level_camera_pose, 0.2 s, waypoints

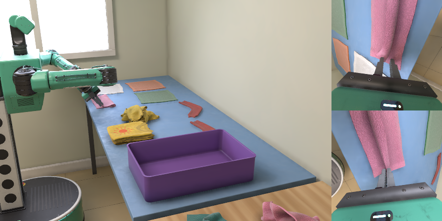R -426 712 2101, 53 82 19, 78 -57 27, 3. L -508 712 2305, 54 82 20, -77 57 -27, 18. Base. Camera 740, -1 34 94, 100 2 0
R393678775553582519578443527003 L373678826554582520423557473018 B500500500

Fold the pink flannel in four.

R393677775554582518577443527035 L373678826553582520422557473035
